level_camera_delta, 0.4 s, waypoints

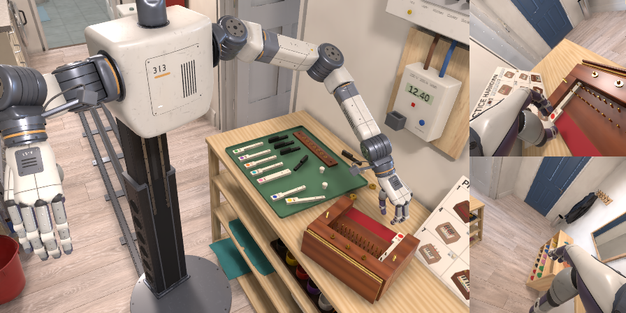R -282 479 440, 0 100 0, 37 0 -93, 96, tips 15 -12 123, 21 106 124, 4 106 125, -13 107 122, -28 104 102. L 485 887 845, 10 99 1, -50 4 86, 28, tips 15 -25 125, 24 -69 126, 6 -68 126, -10 -40 65, -21 -39 60. Base. Camera 1056, 0 61 79, 100 0 0

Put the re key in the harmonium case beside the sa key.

R500500500 L447492567500553502500t500500500i500501500m500501500r500500500l500500500 B500500500
